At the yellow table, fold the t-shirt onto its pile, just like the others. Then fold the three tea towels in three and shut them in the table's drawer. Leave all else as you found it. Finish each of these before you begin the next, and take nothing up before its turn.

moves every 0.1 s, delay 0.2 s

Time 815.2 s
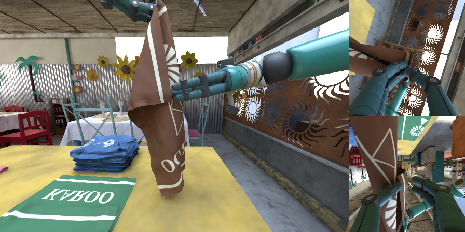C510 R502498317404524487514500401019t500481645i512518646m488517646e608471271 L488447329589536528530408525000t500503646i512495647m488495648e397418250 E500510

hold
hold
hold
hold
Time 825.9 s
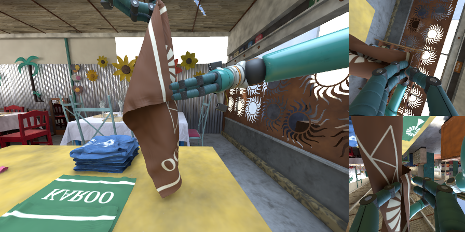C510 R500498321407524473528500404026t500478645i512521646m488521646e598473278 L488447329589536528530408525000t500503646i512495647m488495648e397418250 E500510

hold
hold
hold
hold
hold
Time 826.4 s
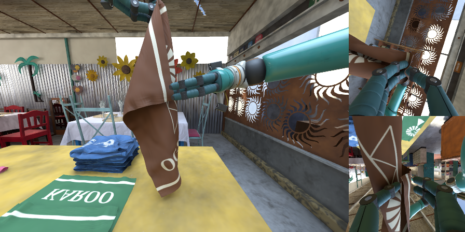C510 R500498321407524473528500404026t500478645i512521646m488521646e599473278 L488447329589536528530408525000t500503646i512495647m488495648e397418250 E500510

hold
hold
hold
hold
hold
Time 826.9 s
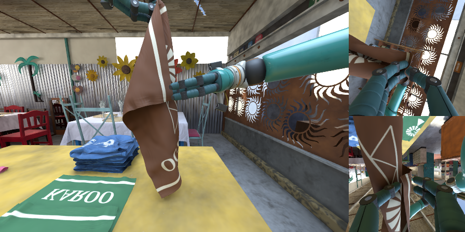C510 R500498321407524473528500404026t500478645i512521646m488521646e599473278 L488447329589536528530408525000t500503646i512495647m488495648e397418250 E500510

hold
R499500499
R497500499
R496500499
R496500499
R496501499
R496501499
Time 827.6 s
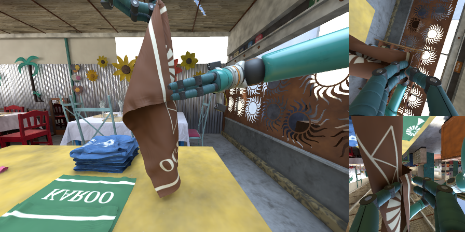C510 R498498321407524473528500404026t500478645i512521646m488521646e598473278 L488447329589536528530408525000t500503646i512495647m488495648e397418250 E500510

R497500499
R497500499
R498500499
hold
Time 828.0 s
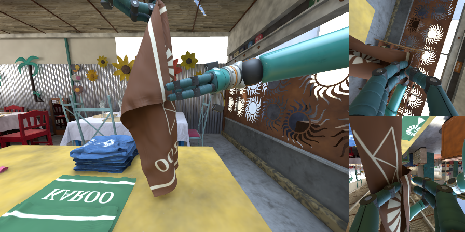C510 R497498320407524473528500404026t500478645i512521646m488521646e597473279 L488447329589536528530408525000t500503646i512495647m488495648e397418250 E500510

hold
R500500500
hold
hold
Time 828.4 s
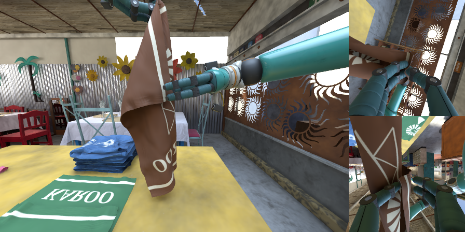C510 R497498320407524473528500404026t500478645i512521646m488521646e597473279 L488447329589536528530408525000t500503646i512495647m488495648e397418250 E500510

hold
hold
hold
hold
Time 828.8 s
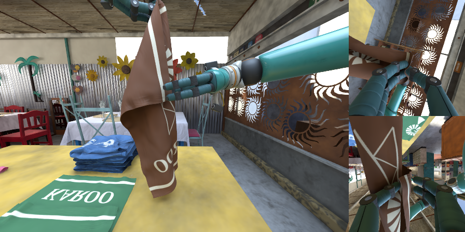C510 R497498320407524473528500404026t500478645i512521646m488521646e597473279 L488447329589536528530408525000t500503646i512495647m488495648e397418250 E500510

hold
hold
hold
hold
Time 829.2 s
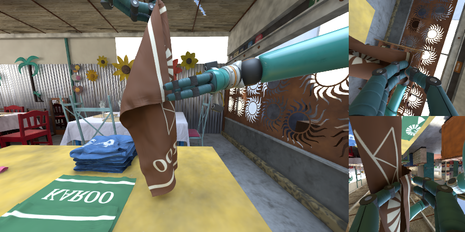C510 R497498320407524473528500404026t500478645i512521646m488521646e597473279 L488447329589536528530408525000t500503646i512495647m488495648e397418250 E500510

hold
hold
hold
hold
hold
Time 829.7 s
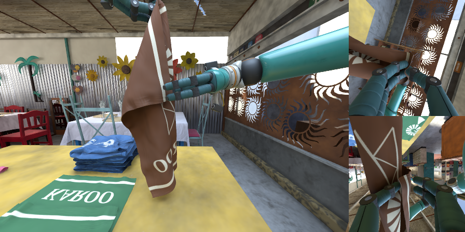C510 R496498320407524473528500404026t500478645i512521646m488521646e597473279 L488447329589536528530408525000t500503646i512495647m488495648e397418250 E500510

hold
hold
hold
hold
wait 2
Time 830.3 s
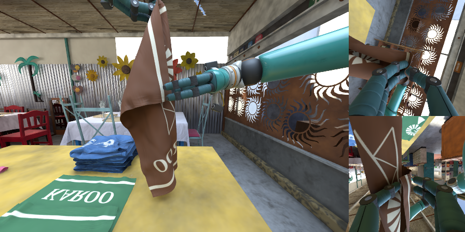C510 R496498320407524473528500404026t500478645i512521646m488521646e597473279 L488447329589536528530408525000t500503646i512495647m488495648e397418250 E500510

R500500501t500505500i500496500m500496500
R499500502
Rt500505500i500496500m500496500
R499500502t500505500i500496500m500496500
Rt500505500i500496500m500496500
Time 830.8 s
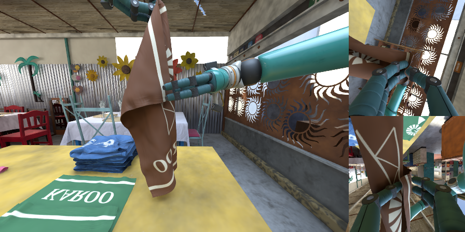C510 R496498321407524473528500404017t500483645i512517646m488518646e597473279 L488447329589536528530408525000t500503646i512495647m488495648e397418250 E500510

R500500502t500505500i500496500m500496500
R500500502t500505500i500495500m500496500
R499500502t500505500i500495500m500496500
Rt500505500i500495500m500496500
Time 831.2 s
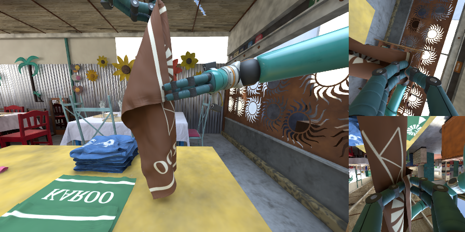C510 R496498322407524473528500404007t500489645i512512646m488513646e596473279 L488447329589536528530408525000t500503646i512495647m488495648e397418250 E500510

Rt500505500i500495500m500496500
Rt500505500i500495500m500496500
Rt500505500i500495500m500495500
Ri500494500m500495500
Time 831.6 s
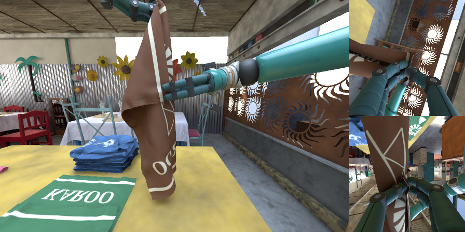C510 R496498322407524473528500404000t500494646i512508647m488509646e596473280 L488447329589536528530408525000t500503646i512495647m488495648e397418250 E500510

Rt500502499i500493499m500495500
Rm500493499
Rt500504498i500496498m500495499
Rt500514494i500489495m500492496
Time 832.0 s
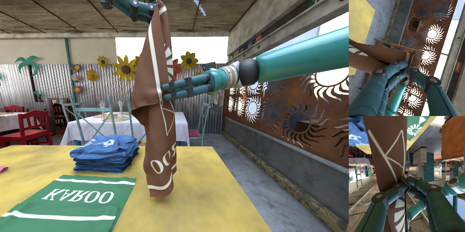C510 R496498322407524473528500404000t500493647i512506648m488505648e596473280 L488447329589536528530408525000t500503646i512495647m488495648e397418250 E500510

Rt500523488i500483491m500485492
Rt500529482i500477487m500480488
hold
Rm500481489
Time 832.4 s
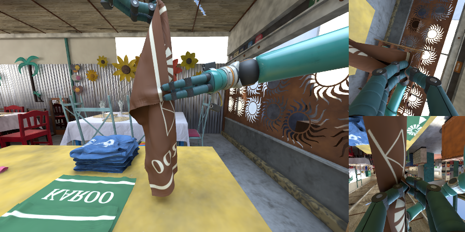C510 R496498322407524473528500404000t500495646i512505648m488504647e596473280 L488447329589536528530408525000t500503646i512495647m488495648e397418250 E500510

Rt500527483
hold
hold
hold
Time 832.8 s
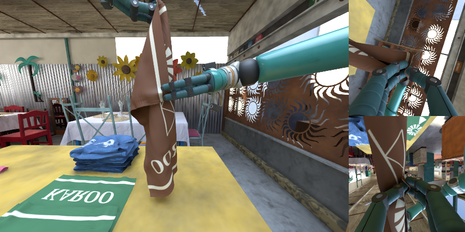C510 R496498322407524473528500404000t500495646i512505648m488505647e596473280 L488447329589536528530408525000t500503646i512495647m488495648e397418250 E500510

hold
hold
hold
hold
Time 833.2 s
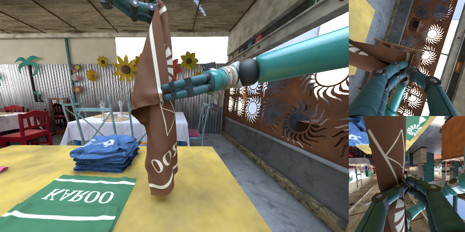C510 R496498322407524473528500404000t500495646i512505648m488505647e596473280 L488447329589536528530408525000t500503646i512495647m488495648e397418250 E500510

hold
hold
hold
R503499500501501498500 L500500500499499500500
R507498500502502497500 L500501500498497501500
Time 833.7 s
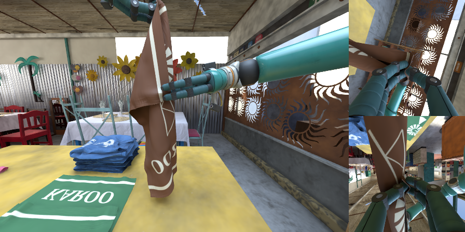C510 R496498322407524473528500404000t500495646i512505648m488505647e596473280 L488447329589536528530408525000t500503646i512495647m488495648e397418250 E500510

R510497500503503495500 L500501499498496502500e500496496
R513496501504503494500 L500501499497494503500
R517494501505504492500 L499501501496492503500e503494494
R520494502505505490500 L500502501495491504500
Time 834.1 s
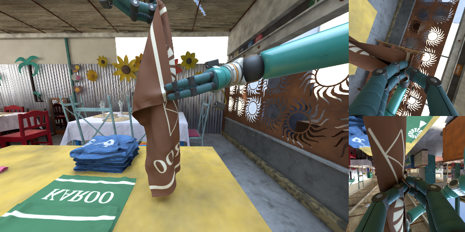C510 R499497322407530477525502403000t500495646i512505648m488505647e599468277 L488448329587539532530409529000t500503646i512495647m488495648e398417248 E500510

R520492502505505489500 L500502501495490505500e506490492
R520490502506506489500 L500500499495490505500
R519492501506506489500e509473485 L500502500495490504500e511487492
R519490502506505489500 L500502501495490504500
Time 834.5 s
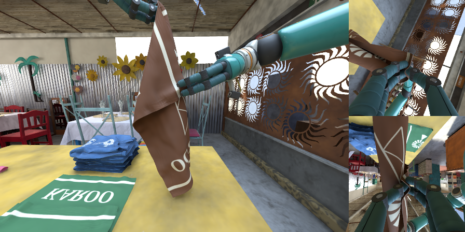C510 R508494323412545487518506402000t500495646i512505648m488504647e606458272 L487448330579547540531413539000t500503646i512495647m488495648e401412245 E500510

R518488502506505489500 L499502501495490504500e514486491
R518490503505506489500 L499504501494489505500e514488493
R517488503505506489500 L500502501495489504500e516488493
R517485503506505489500 L500499501495490504500
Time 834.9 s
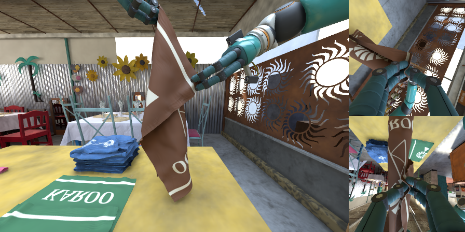C510 R516491324419559498511513401000t500495646i512505648m488504647e609448266 L487450330569555547529419551000t500503646i512495647m488495648e406407242 E500510

R516487502506505489500 L500503501494490505500e520488494
R514483502506505489500 L501500501495490505500
R512484502505506489500 L500502501495489504500e519490495
R511485503505506489500 L500502501495489504500
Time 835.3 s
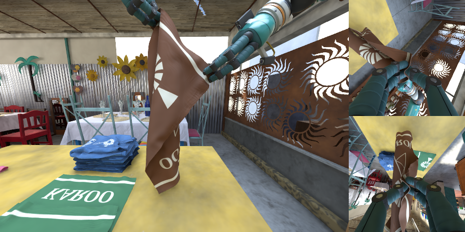C510 R524484326430571511506520402000t500495646i512505648m488504647e610439260 L487450331558563552526425561000t500503646i512495647m488495648e415401238 E500510

R510483503506505489500 L499501501495490504500e519492496
R510483503506505489500 L500501501495490504500
R509482503506506489500 L500502501495490504500e518495498
R508482503505506489500 L500502501495490504500e516497501
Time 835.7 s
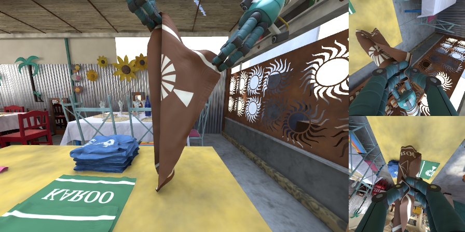C510 R530477328446581524501529404000t500496646i512505648m488504646e608431256 L486452332544571556519432571000t500503646i512495647m488495648e423397236 E500510

R509481504505506489500 L500502501495490504500e516498503
R508479504506505489500 L501501501495490504500
R509482503506505489500 L500503501494490504500e516499504
R509480504506506489500 L500502501494490504500e513501506
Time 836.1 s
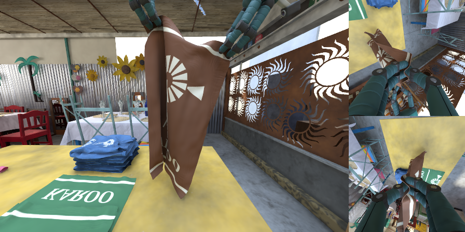C510 R534469330460585534498536407000t500496646i512505648m488504646e604424253 L486452332533576556513438578000t500503646i512495647m488495648e431396236 E500510

R508479504506506490500 L500502502495490504500e512502506
R507482504505505490500e488485494 L500504502495490504500e512503508
R507483504505505491500 L501501501496491504500e511502506
R505484502504504492500 L501499500497493503500
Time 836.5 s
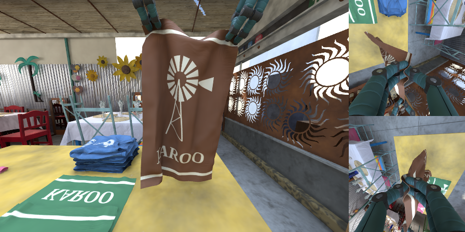C510 R538460332479587544497545411000t500496646i512505647m488504646e600417250 L486454333518583552503446584000t500503646i512495647m488495648e436397240 E500510

R505490502503503494500 L500502500497495502500e507502505
R503493502502502496500 L500502501498496502500
R501496501501501498500
Le498501502
